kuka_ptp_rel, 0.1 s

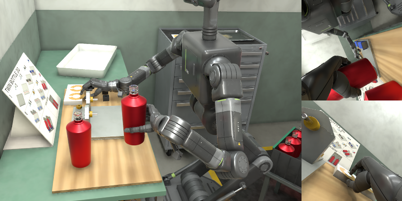R joints 27 49 -51 111 -42 -53 93, 561 -250 44, 77 -6 -64, 64 -5 77, 7, tips 15 31 124, 15 62 125, 6 44 74, -10 40 66, -21 39 60. L joints 8 39 30 116 113 -90 -124, 395 294 191, 80 -49 -34, 52 85 0, 69, tips 15 -3 125, 22 -87 125, 5 -87 126, -12 -87 122, -27 -105 102. Torso joints 249. Base. Camera 554 1194 762, -21 -86 -46, -98 21 5

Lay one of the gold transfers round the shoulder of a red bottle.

R: GRIP(7.7)
L: GRIP(54.4)
